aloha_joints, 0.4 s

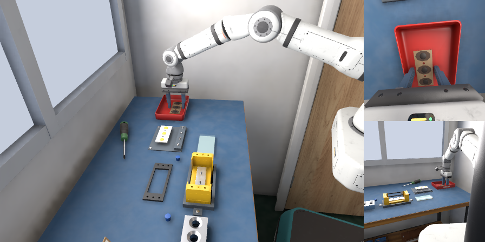R joints 3 67 52 0 61 -109, 782 -35 817, -1 0 -100, 96 29 -1, 51. Torso joints 493. Camera 318 852 1371, 38 -76 -54, -90 -43 -3
[0.048, 1.164, 0.914, -0.005, 1.071, -1.906, 0.47, 0.493]

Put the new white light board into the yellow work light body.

[0.034, 1.110, 0.931, -0.005, 1.109, -1.893, 0.51, 0.493]
